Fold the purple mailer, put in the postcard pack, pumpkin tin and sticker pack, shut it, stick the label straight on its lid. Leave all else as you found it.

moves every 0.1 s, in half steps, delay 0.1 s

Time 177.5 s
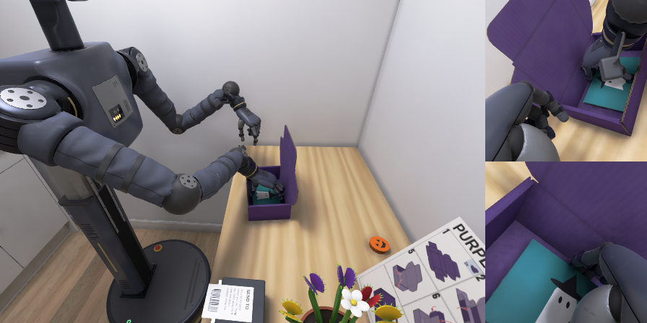C535 R517662420501600500600499502096t515485622i521605624m504604626r488603621l472599605e460592347 L502625463499600491425505566034t515487625i515419625m507457574r490460566l478461559e419618497

Ri500502499r500503500l500501499
Rt500499499m500502499r500502500l500499500
Rt501500500m500502499
Rt500501500
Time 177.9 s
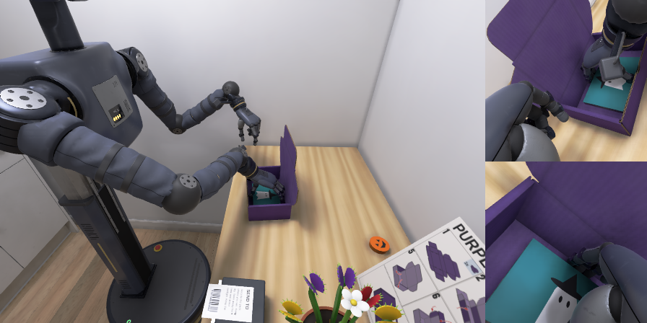C535 R517662420500600500600500502096t514483621i521607623m504605626r488606621l472600604e460592347 L502625463499600491425505566034t515487625i515419625m507457574r490460566l478461559e419618497

Rt500500501m500503499
Rt500501500
hold
Rt500499500
Rt500500501m500502500
hold
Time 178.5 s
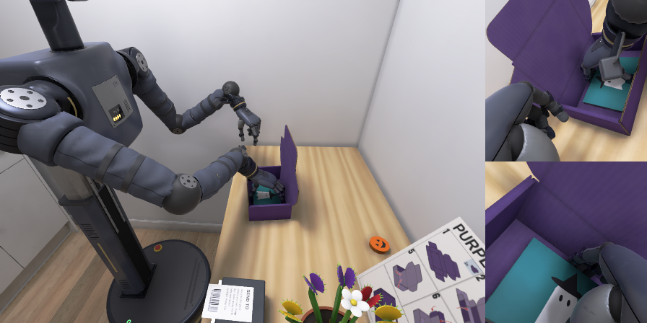C535 R517662420500600500600500502096t514485621i521608623m504606625r488607622l472599604e460592347 L502625463499600491425505566034t515487625i515419625m507457574r490460566l478461559e419618497

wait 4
Rm500501500
hold
L499498498
hold
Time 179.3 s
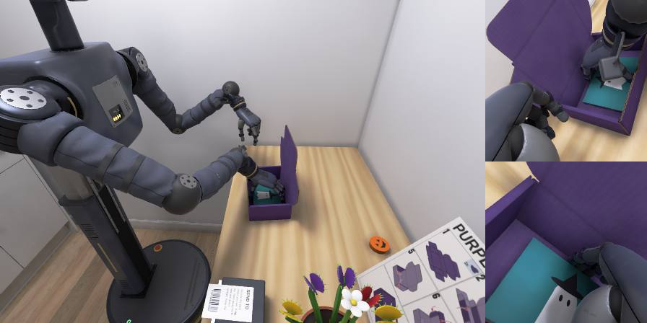C535 R517662420500600500600500502096t514485622i521608623m504607625r488607622l472599604e460592347 L502625463499600491425505566034t515487625i515419625m507457574r490460566l478461559e419618497

hold
Rm500500499
hold
R500494500 L499498498500498500500t500494500i500504500
R500466500 L502480495501486497500t500493500i500511500
R500434500m500501500 L504460489502474495500
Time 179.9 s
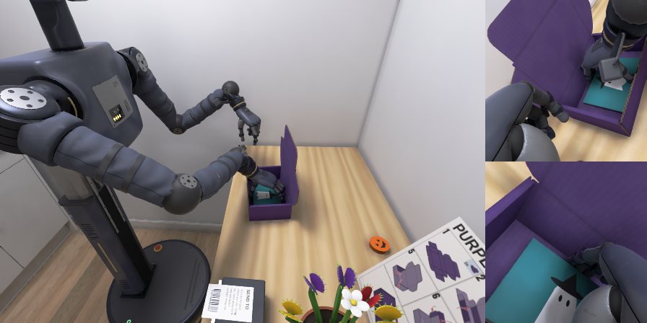C535 R517661420500600500600500502096t514485622i521608623m504606625r488607622l472599604e460592347 L502624463500600491424505565030t515484625i515422626m507457574r490460566l478461559e419618497

R499408498e523460479 L506448484502468495500t500495500i500505500
R498398496e526452475 L505448482502466495500t500496500i500502500
R493408479500498500500i500501500m500501500r500502499l500503499 L506448484502464495500t500498499i500504499
R485428456502498499500r500503499l500505498 L504448485500464496500t500493498i500509498m500500498r500500498l500500499
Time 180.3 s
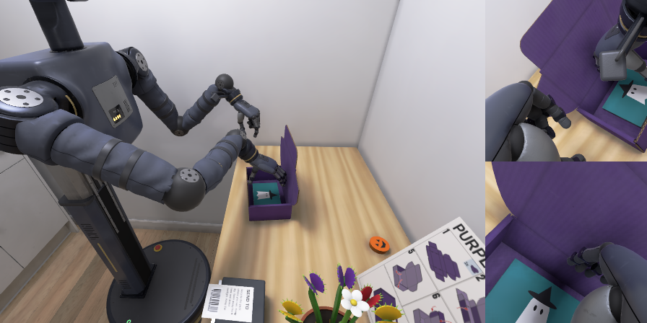C535 R516642419501600500600499502096t514485622i521608623m504607625r488607621l472599604e464584343 L503614460506600493411508545020t515478625i515430626m507457574r490460566l478461559e422619493

R478452427503498497500l500505497 L506448484500466496500t500499500i499500500m499500500r500500499l501500500
R472472407505498496500t501504501i500497501m500498500r500498501l500502499 L505448482503466497500r500500501
R472474403505496496500t501507502i500495502e466482395 L505450482503466497500i500495501m500500501r500500501l500500501
R474468411505496496500t500504502m500497501r500496501e465474402 L505450482502466495500
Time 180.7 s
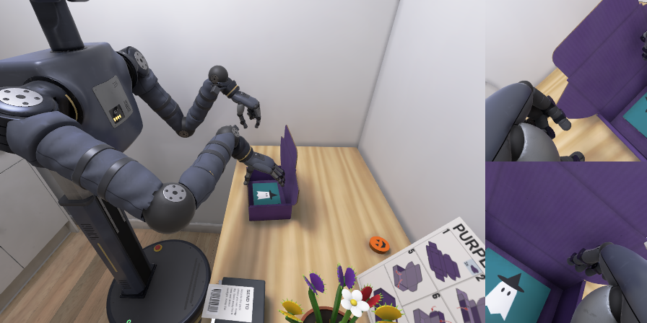C535 R512633403504600503600496504096t515487622i521607624m504607625r488608621l471605602e462581326 L504602457510599496403511521017t515476624i515431625m506457574r490460566l479461559e429618488

R476458421505498496500t500502501i500496501m500497500r500495500l501497502e463472411 L507450486502466495500i500499500
R478454427505498496500t500506501i500496501m500494500e461470421 L505452487503470497500
R479450428503498497500t500503501i500494500r500496500 L503470492501480497500
R478450427504498498500t500506500i500495500m500494500r499495500l500495503
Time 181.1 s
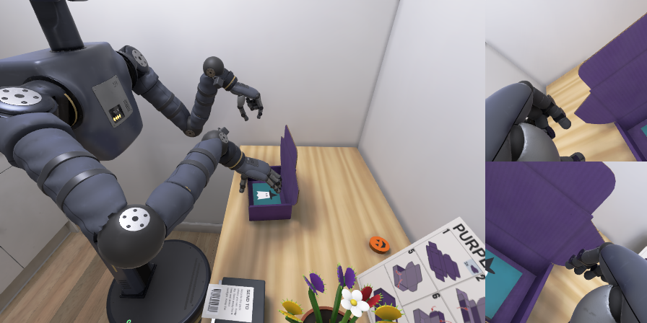C535 R507624386507600506600492506093t515493624i521601625m504601625r488602622l472602603e454575306 L506592454514599500401514499019t515477625i515430625m506457574r490460566l478461560e439614482

R476450427504498498500t500504500i500496500m500494501r499495500l500496502
R479450428503496497500t500508500i500495500m500494501r500492500l500494503
R479452428503496497500t500504500i500495500m500495500r500495500l500493503
R478452427505498496500t500507500i500492500m500492500r500492500l500492503 L500500500
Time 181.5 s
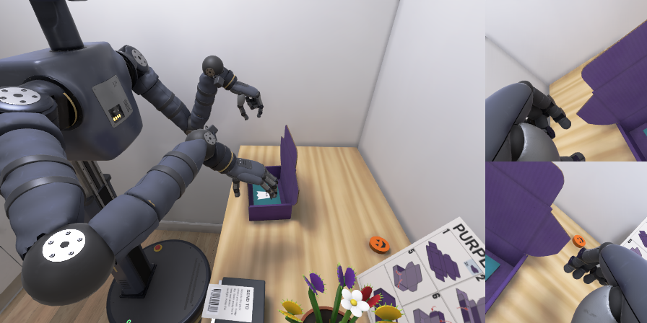C535 R502613371510599509599490508079t515500625i521594625m504594626r487594622l472596606e443568291 L506592454514599500401514497019t515477625i515430625m506457574r490460566l478461560e440614481

R478452427505498496500t500503500i500495500m500495500r500495500l500496502
R478450427503498497500t500507500i500495500m500492500r500492500l500494501e424452448
R477450429504498498500t500509500i500495500m500495500r500495500l500494501
R477450429504498498500t500510500i500492500m500492500r500492500l500492500
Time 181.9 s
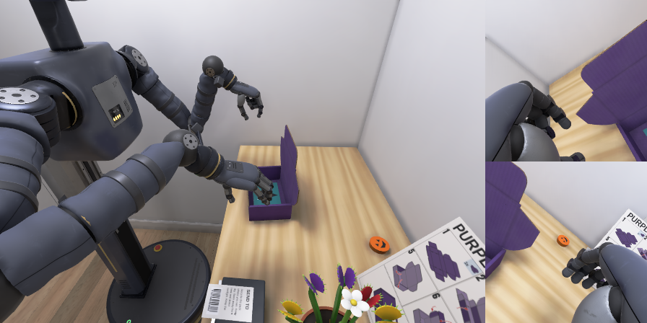C535 R498602355513598512599486509065t515506625i521587625m504586626r487586622l473587610e427559279 L506592454514599500401514497019t515477625i515430625m506457574r490460566l478461560e440614481

R479450428505498496500t500508500i500495500r500495500l500495499
R481454432505498496500t500503500i500495500m500495500r500495500l500497498
R488470457t500503500i500496500m500496500r500497500l500500499
R495490485i500497500m500498500
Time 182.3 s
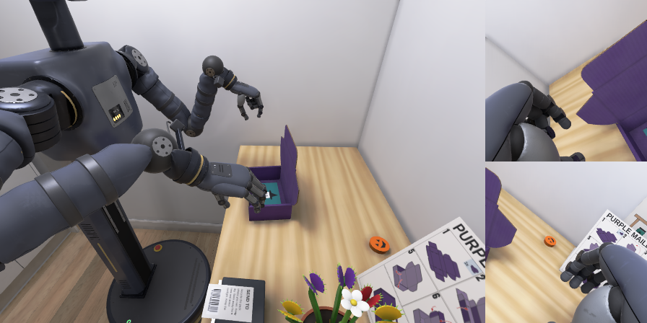C535 R494592341515598516598483510050t515515625i521580625m504579626r487580622l473579609e409550272 L506592454514599500401514497019t515477625i515430625m506457574r490460566l478461560e440614481

hold
Rr500499500
hold
hold
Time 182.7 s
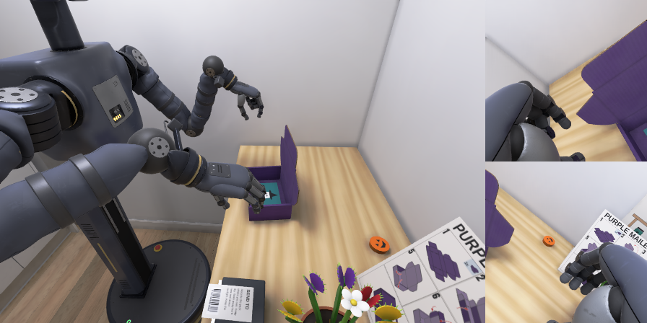C535 R494592340515598516598484510046t515516625i521578625m504577626r487578622l473580609e407550271 L506592454514599500401514497019t515477625i515430625m506457574r490460566l478461560e440614481

L497498499
hold
hold
hold
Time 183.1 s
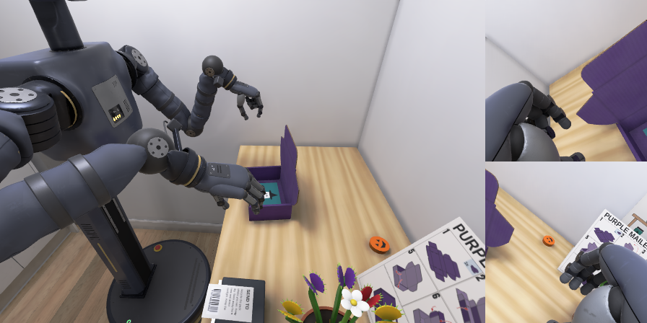C535 R494592340515598516598484510046t515517625i521578625m504577626r487578622l473580609e407550271 L506592454514599501401514497019t515477625i515430625m506457574r490460566l478461560e440614481

B504500505
B514500519
B527501537
R511504504 L509506505 B538502551
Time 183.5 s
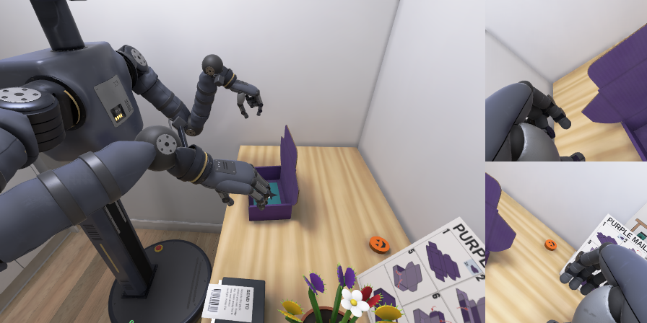C535 R498591344515598516598483513046t515517625i521578625m504577626r487578622l473580609e412550272 L506591458515599501401515493019t515477625i515430625m506457574r490460566l478461560e441614482

B542502555
L507504506 B539502550
R496498502 B528501537
B514500518
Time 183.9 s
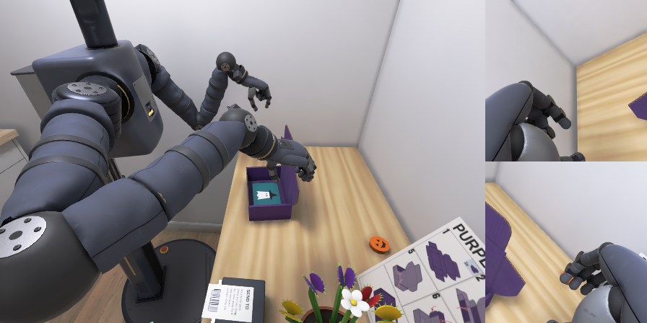C535 R527593365511598518595484529046t515517625i521578625m504577626r487578622l473580609e450550279 L517593479513599503403514478019t515477625i515430625m506457574r490460566l478461560e445614492

hold
R488494492 L490494491
L498498495
hold
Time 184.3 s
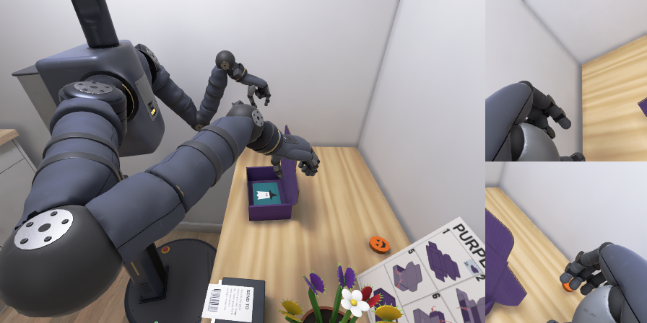C535 R527592366511598518594483530046t515517625i521578625m504577626r487578622l473580609e457550281 L515591480514599503404515477019t515477625i515430625m506457574r490460566l478461560e447614493

hold
hold
hold
hold
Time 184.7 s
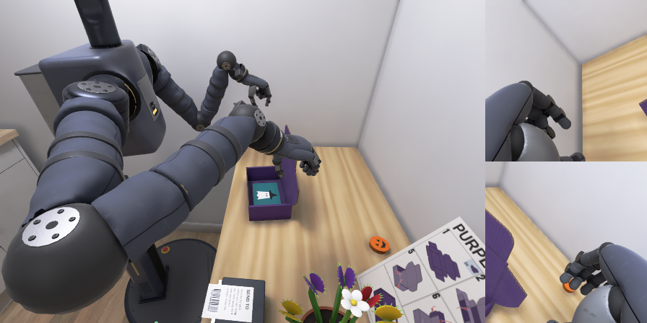C535 R528592367511598518594484530046t515517625i521578625m504577626r487578622l473580609e457550281 L516592481514599503404514477019t515477625i515430625m506457574r490460566l478461560e446614493

hold
hold
R501502502 L501502502
R500510500e500510500 L500510500e500510500
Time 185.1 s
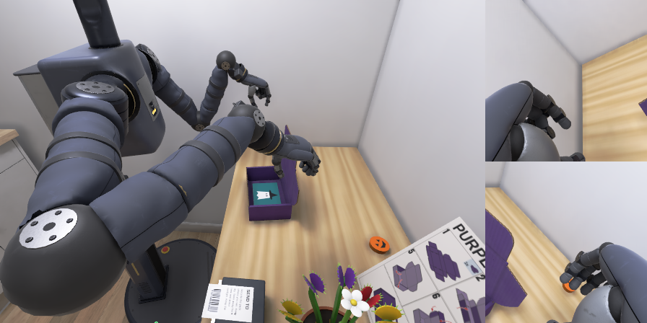C535 R528592367511598518594484530046t515517625i521578625m504577626r487578622l473580609e457550281 L516592480514599503404514477019t515477625i515430625m506457574r490460566l478461560e446614493

R497524499e500526500 L497524499e500526500
R500538500e500538500 L500538500e500540500
R500548500e500544500 L502548499e496546500
R501554502e500546500 L503556501e489548500
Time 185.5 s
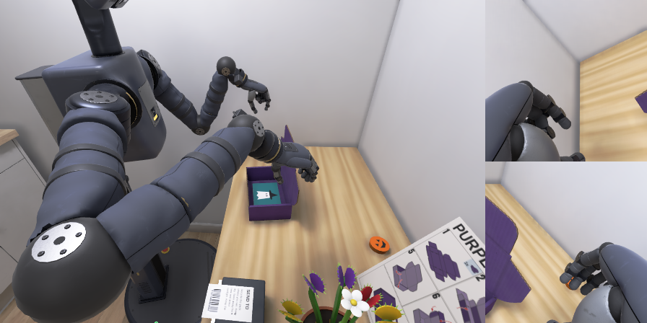C535 R527598367511598518594484530046t515517625i521578625m504577626r487578622l473580609e457554281 L516598480514599503404514477019t515477625i515430625m506457574r490460566l478461560e446619493

R500550500e500544500 L498550501e494546501
R500542500e500542500 L498542501e500544500
R500538500e500542500 L500538500e504542498
R500542500e500544500 L500542500e500542500
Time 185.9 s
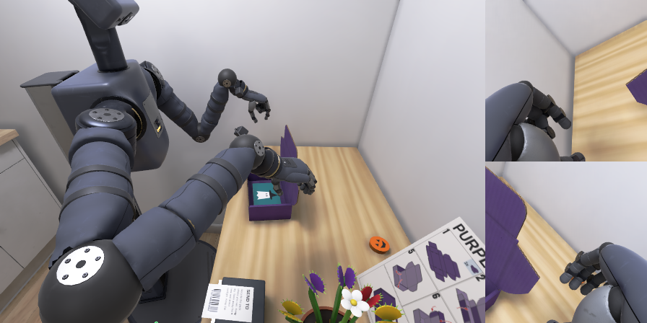C535 R528609367511598518594484530046t515517625i521578625m504577626r487578622l473580609e457564281 L516609480514599503404514477019t515477625i515430625m506457574r490460566l478461560e445629493

R500542500e500542500 L500542500e500542500
R498542501e500542500 L500542500e500542500
R498540501e500542500 L500540500e500542500
R500540500e500542500 L500538500e503540501
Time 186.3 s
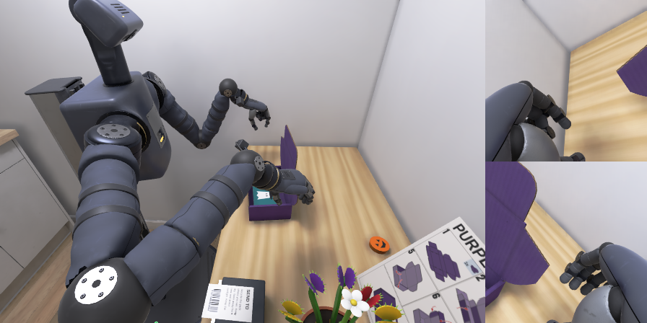C535 R527618367511598518594484530046t515517625i521578625m504577626r487578622l473580609e457573281 L516618480514599503404514477019t515477625i515430625m506457574r490460566l478461560e445638493

R500536500e500540500 L500536500e504538500
R500528500e500538500 L500528500e511534500
R500514500e500522500 L498514501e511520500
hold
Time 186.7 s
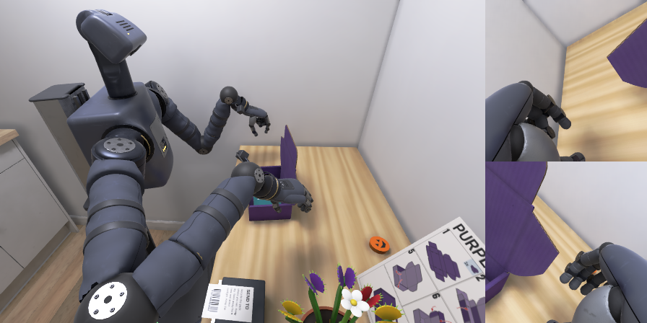C535 R527625367511598518594484530046t515517625i521578625m504577626r487578622l473580609e457581281 L516625480514599503404514477019t515477625i515430625m506457574r490460566l478461560e446646493

L500500500
hold
hold
R540512497497504503500t500498500i500501500m500501500r500502500l500501500
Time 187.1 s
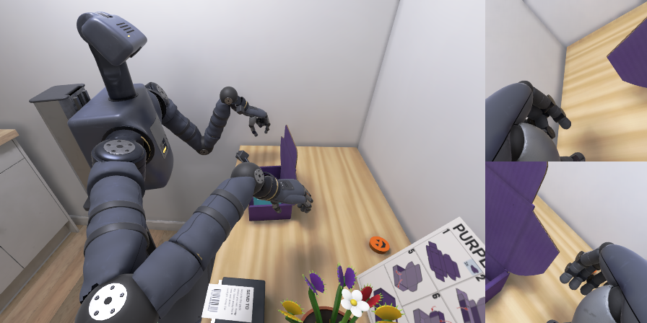C535 R527625367511598518594484530046t515517625i521578625m504577626r487578622l473580609e457582281 L516624480514599503404514477019t515477625i515430625m506457574r490460566l478461560e447646493

R581524495495510504500t500490500i500510500m500510500r500510500l500510500
R602530494494512505500t500482500i500518500m500517500r500516500l500513499
R602530494494512505500m500515500r500515500
R600528493494512505500l500507497
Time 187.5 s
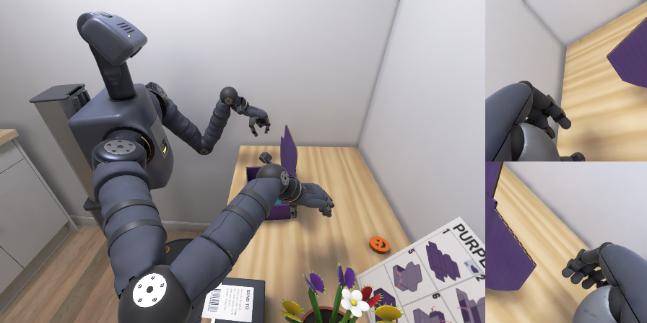C535 R544630366509599514596488524072t515504625i521591626m504590626r487590622l472591609e466585286 L516625480514599503404514477019t515477625i515430625m506457574r490460566l478461560e446646493

R597528492493512503500
R598530494493512503500e559510548
R600530493494512505500
R600528493494512505500
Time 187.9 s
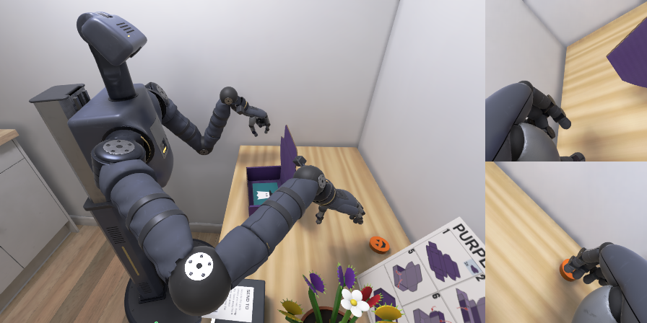C535 R565636364506599509598493517082t515498625i521595626m504595626r487596622l472596606e480589296 L516624480514599503404514477019t515477625i515430625m506457574r490460566l478461560e446646493

R600528493493512503500
R600528493493512503500
R600528493493512503500
R595526493493510503500
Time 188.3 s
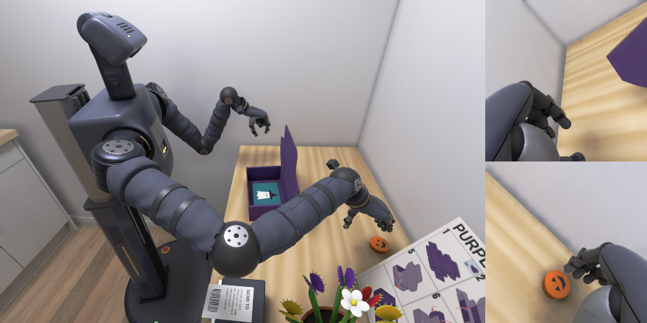C535 R585642362502600504600498508082t515498625i521595625m504595626r487596622l472597606e492592311 L516625480514599504404514477019t515477625i515430625m506457574r490460566l478461560e446646493

R589524493495510502500
R561516495496508500500
R528506499
hold
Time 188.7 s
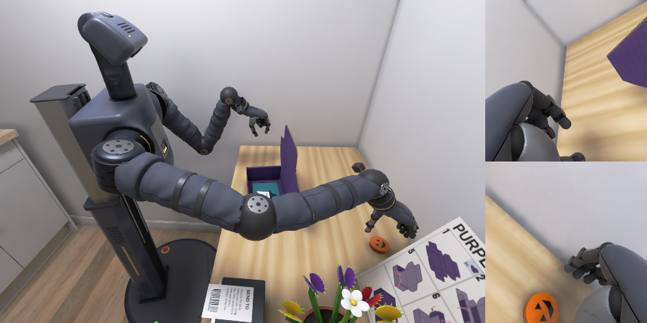C535 R601647361499600500600501503082t515498625i521595625m504595626r487596622l472597606e502593330 L516625481514599503404514476019t515477625i515430625m506457574r490460566l478461560e446646493

hold
R499500498
hold
hold
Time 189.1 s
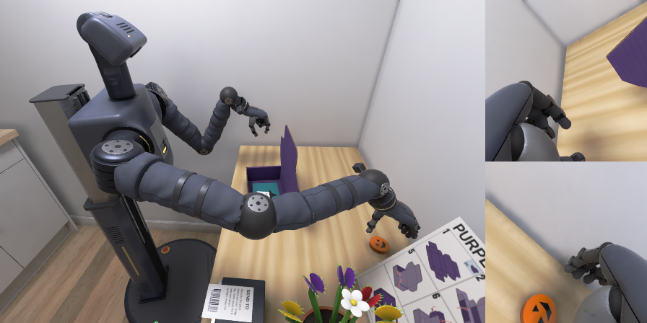C535 R601646361500600500600500502082t515498625i521595625m504595626r487596622l472597606e502593330 L516625480514599503404514477019t515477625i515430625m506457574r490460566l478461560e446646493

L501502502
hold
hold
R498530496i500499500r500499500l500499501
